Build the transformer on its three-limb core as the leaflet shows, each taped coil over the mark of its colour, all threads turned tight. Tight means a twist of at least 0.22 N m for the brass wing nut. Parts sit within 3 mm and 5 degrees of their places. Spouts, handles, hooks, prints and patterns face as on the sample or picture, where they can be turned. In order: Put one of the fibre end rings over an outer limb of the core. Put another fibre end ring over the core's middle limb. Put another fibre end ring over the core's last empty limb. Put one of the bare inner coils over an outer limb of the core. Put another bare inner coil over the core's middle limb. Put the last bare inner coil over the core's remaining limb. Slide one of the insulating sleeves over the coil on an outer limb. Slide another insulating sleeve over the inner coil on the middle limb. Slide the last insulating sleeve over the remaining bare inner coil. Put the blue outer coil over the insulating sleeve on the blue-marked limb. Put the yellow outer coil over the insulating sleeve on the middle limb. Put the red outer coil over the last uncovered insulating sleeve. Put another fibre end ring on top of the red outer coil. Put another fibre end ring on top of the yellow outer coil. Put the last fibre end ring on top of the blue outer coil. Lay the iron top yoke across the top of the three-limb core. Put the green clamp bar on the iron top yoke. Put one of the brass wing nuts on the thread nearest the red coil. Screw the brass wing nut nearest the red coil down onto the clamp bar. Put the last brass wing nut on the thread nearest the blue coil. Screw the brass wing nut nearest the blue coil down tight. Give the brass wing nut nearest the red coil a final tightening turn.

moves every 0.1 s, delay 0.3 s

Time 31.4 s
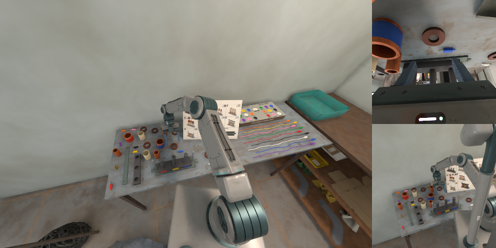C549 R476685374513580441598500522074e517588354 E506549

R501530500
R500522500
R500511500
hold
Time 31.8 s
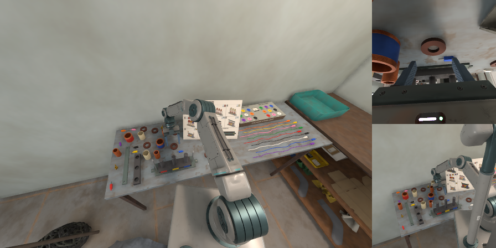C549 R477694374513580441598500522074e515595355 E506549

R501500501
hold
hold
hold
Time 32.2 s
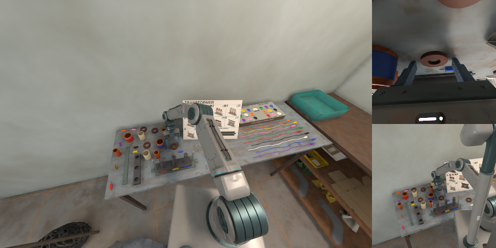C549 R477700374513580441598500522074e514599356 E506549

R500500500500500500476
hold
hold
hold
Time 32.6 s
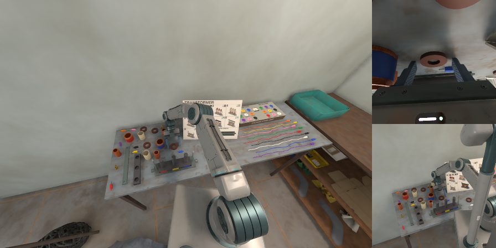C549 R477700374513580441598500522074e515599356 E506549

R500498500
R500493499500500500493
R501485498
R505473493500499500504
R509463487500498500500e514463495
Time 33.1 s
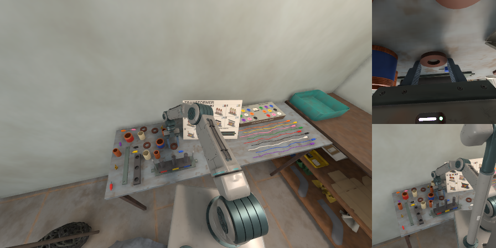C549 R477700374513580441598500522055e515599356 E506549

R515458478500496500500
R519457472499495500500
R522458468499495500500
R522458467499495500500
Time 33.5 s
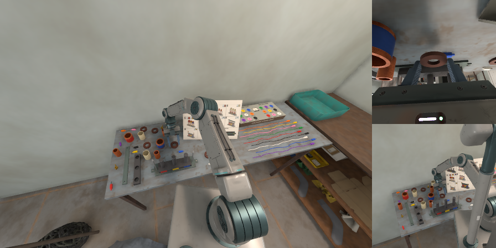C549 R479689370514580442597500524055e517590355 E506549

R523459466500494500500
R523461465500494499500
R523469465499494499500
R523479466499494500500
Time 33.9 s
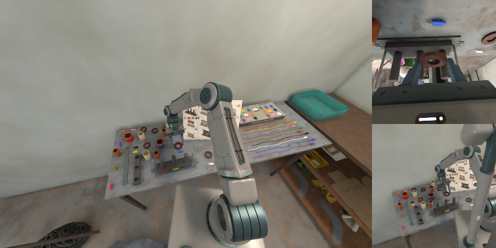C549 R488672358518580443595500530055e525569348 E506549

R519491473499495500500
R513498482e508491493
R506502491
R502501497500499500500
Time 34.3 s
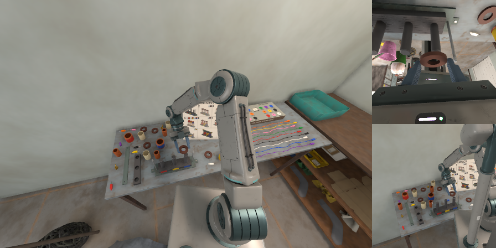C549 R497661344523580445592500538055e531553338 E506549

hold
hold
hold
R500507502
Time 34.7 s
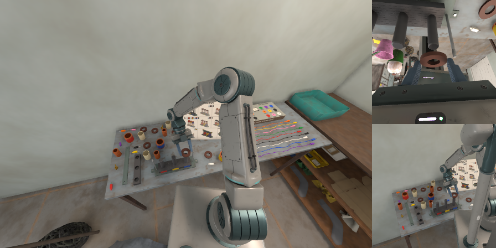C549 R499661341524580445592500540055e533551336 E506549

R500514503
R500517503
R500515502
R500513500
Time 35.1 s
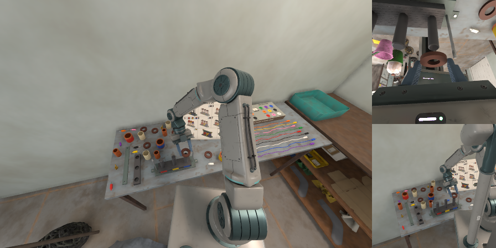C549 R499663341525580445591500540055e532551337 E506549

R501512500
R501515501
R500521500
R500529500
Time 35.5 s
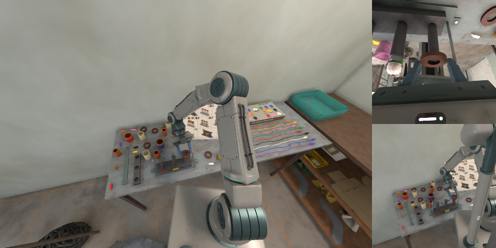C549 R499669342525580445591500540055e531555340 E506549

R500536500
R500538500
R500535500
R500526500
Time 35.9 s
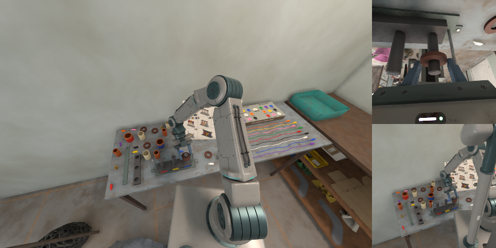C549 R499678342525580445591500540055e530560343 E506549

R500518500
R500509501
R500503500
Re504502501
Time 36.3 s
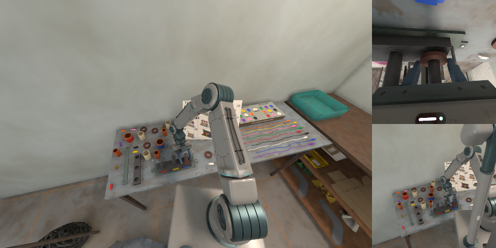C549 R499691341525580445591500540055e527570349 E506549

hold
hold
hold
R500500500500500500510
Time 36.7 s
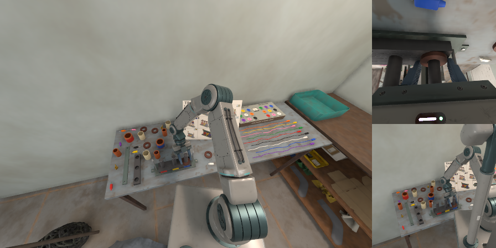C549 R499692342525580445591500540055e527572350 E506549

R500500500500500500504
hold
hold
R499497502
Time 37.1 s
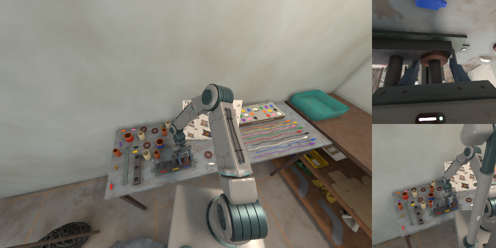C549 R499692341524580445591500540065e527572350 E506549

R498492505
R496483509
R495472512
R495460511
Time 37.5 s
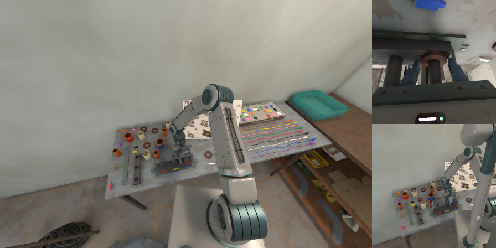C549 R499692342525580445591500540059e527572350 E506549

R497451506
R501447502
R505446501500501500500
R515454503499502500500
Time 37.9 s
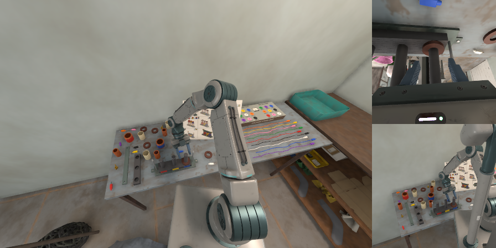C549 R497679346524580445591500540059e528566347 E506549

R532468507499505500500
R546485511499506500500e531488491
R552496513500507499500
R550509512500507499500
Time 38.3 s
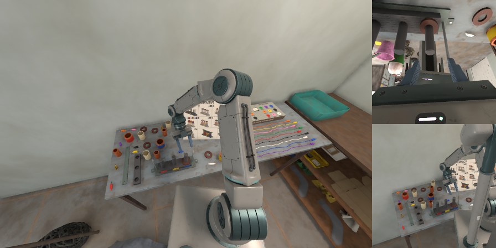C549 R501660348523580444592500539059e533552338 E506549

R545523511500506500500
R539535510499505500500
R534542509500504500500
R528544507500504500500
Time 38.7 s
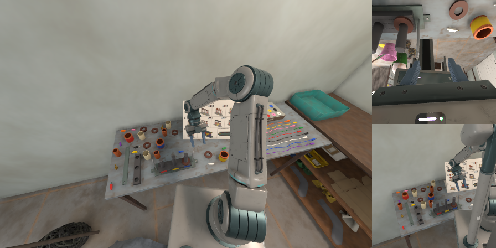C549 R520660352518580442596500529059e544549335 E506549

R525541506501503500500
R520533506500503500500
R515523504e510517509
R508513503e507510505
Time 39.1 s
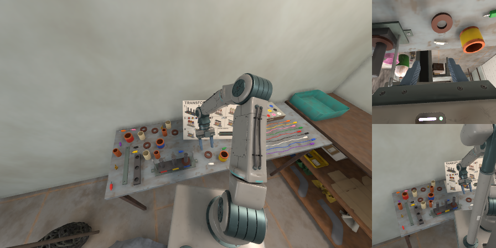C549 R533676355514579441597501524059e551558342 E506549

R503506501e503504502
R501501500501500499500
hold
hold
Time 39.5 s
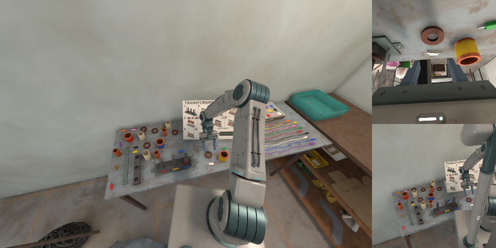C549 R538685357513579440598501522059e555566346 E506549

R500500500
hold
R500504500500500500515
R500511500
R499522500
R499532500
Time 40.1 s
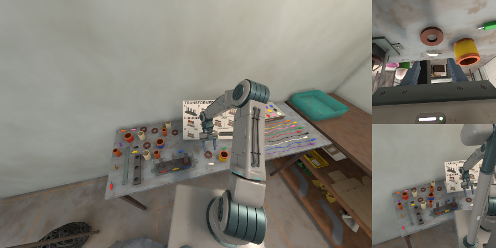C549 R539685357513580441598499522059e555566346 E506549

R499534500
R500528500
R500517500
R500507500
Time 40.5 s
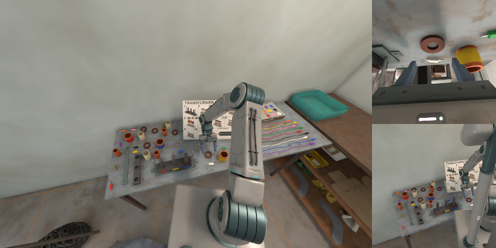C549 R538692357513580441598499522074e554572349 E506549

hold
hold
R500500500500500501476
hold
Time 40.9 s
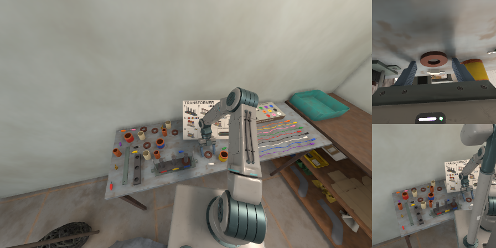C549 R538701356514579441598499522074e553578352 E506549

hold
hold
R500499500
R499493501500500500493
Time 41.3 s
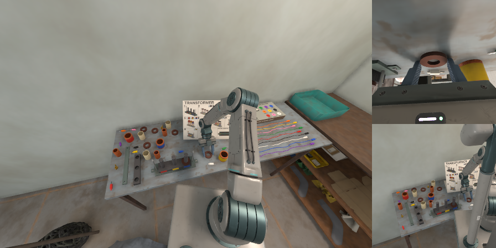C549 R538701357513580441598500522055e554578352 E506549

R496485502
R488475505500500500504
R478469509
R465467512e485486495
R457468513e481490497
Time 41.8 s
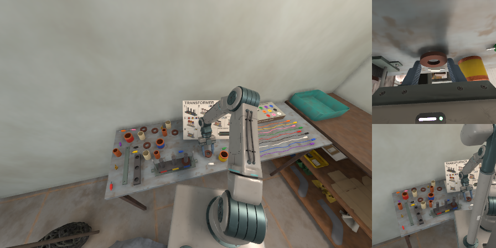C549 R537697357513580441598500522055e553576351 E506549

R453469509e477491497
R452469505e476489496
R452469498e477487494
R453468493e478485492
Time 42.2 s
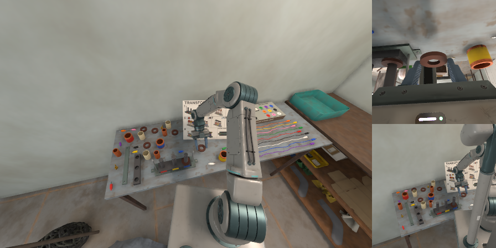C549 R523684362513580441598500522055e548570349 E506549

R455468485e479483489
R456470478e481482488
R459480469
R461490464
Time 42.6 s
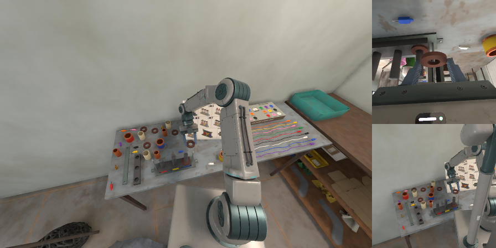C549 R504671361513580441598500522055e538565347 E506549

R466498461
R472502462
R481503469
R488502479
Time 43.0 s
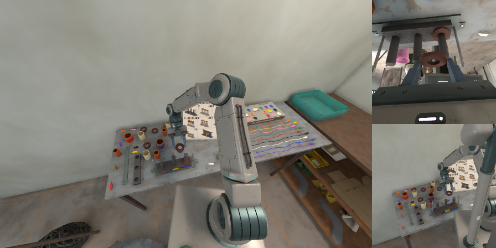C549 R488664349513580441598500522055e531558342 E506549

R495501490
hold
R500500500
hold
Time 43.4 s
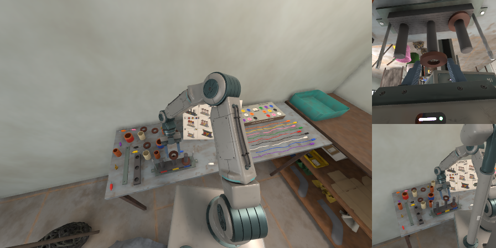C549 R480665338513580441598500521055e526556339 E506549

hold
R500504500
R501508501
R501510501499500500500
R500509501
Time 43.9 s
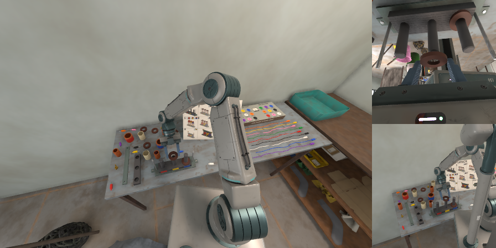C549 R480665337513580441598500521055e525556339 E506549

R500510500
R500513499
R500519500
R500525500
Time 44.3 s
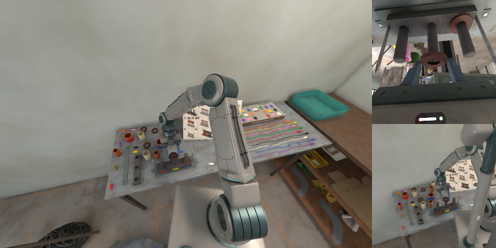C549 R480669337513579440598500521055e525558341 E506549

R500531500
R500535501e494526514
R500533501e495525513
R500528500e495521510
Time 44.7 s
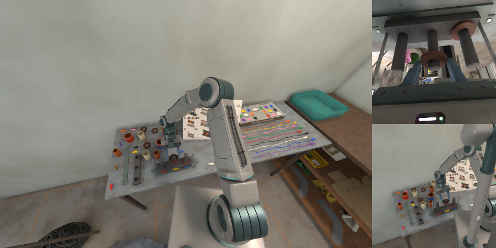C549 R480676337513579440598500521055e523563344 E506549

R500520500e495514506
R500514500e497511504
R500507501
hold
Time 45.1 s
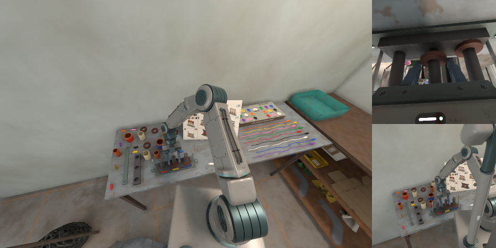C549 R480689337513579440598500522055e521572349 E506549

R500500500
hold
hold
R500500500500500500510
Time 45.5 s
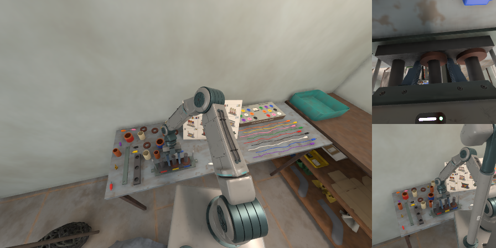C549 R480692337513579440598500521055e520575350 E506549

R500500500500500500504
hold
hold
R500497502
R499492506
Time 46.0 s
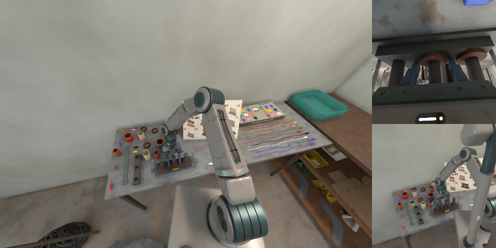C549 R480692337513579440598500521059e520575350 E506549

R498482510
R497471513
R497459512
R498450507
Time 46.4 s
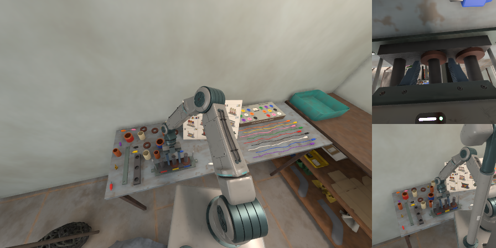C549 R480690339513579440598500521059e520574350 E506549

R492452506500503500500
R480462511500508500500
R467480520500513500500
R458500525500517500500e488519510
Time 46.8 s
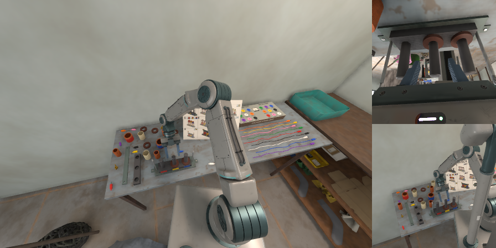C549 R479673343513579440598500521059e522565345 E506549

R454514527500519500500e484530515
R453519528500520500500e481534515
R452520529500519500500e479535512
R453520529500520500500
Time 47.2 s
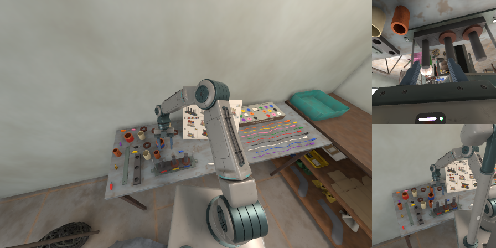C549 R466668351502579439600500503059e520564344 E506549

R453521530501520501500
R453520529501520501500
R455519528501519500500
R458518527500518500500
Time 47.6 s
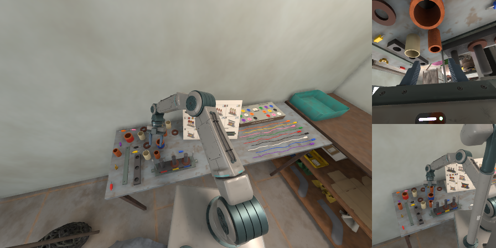C549 R447675363486579441597499476059e512578349 E506549

R466515522500514500500
R476511515501510501500
R486506509501506501500
hold
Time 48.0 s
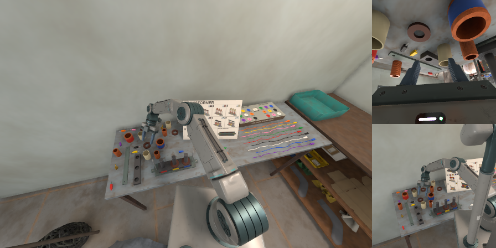C549 R430682374472579446588499453059e503593351 E506549

R499501502500501500500
hold
hold
R500500499500502500515
